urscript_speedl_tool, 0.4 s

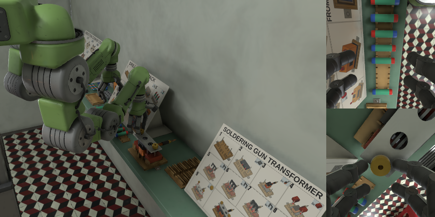R -75 682 1077, 0 100 0, -28 0 -96, 30, tips 18 -23 146, 18 23 147, -18 23 146, -18 -23 146. L -225 633 1294, 0 100 0, -86 0 -52, 66, tips 18 41 146, 18 -41 146, -18 -41 146, -18 41 147. Base. Camera 787, 3 47 88, 100 -6 0

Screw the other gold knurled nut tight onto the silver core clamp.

speedl(in_tool([0.018, 0.036, 0.001, 0.00, -0.01, -2.25]), a=5) # right
rq_move(195) # right
set_thumb([0.000, 0.000, 0.000]) # right
set_index([0.000, 0.000, 0.000]) # right
set_middle([0.000, 0.000, 0.000]) # right
set_ring([0.000, 0.000, 0.000]) # right
speedl(in_tool([0.000, 0.000, 0.000, 0.00, 0.00, 0.00]), a=5) # left
rq_move(121) # left
set_thumb([0.000, 0.000, 0.000]) # left
set_index([0.000, 0.000, 0.000]) # left
set_middle([0.000, 0.000, 0.000]) # left
set_ring([0.000, 0.000, 0.000]) # left
set_base([0.000, 0.000, 0.000])
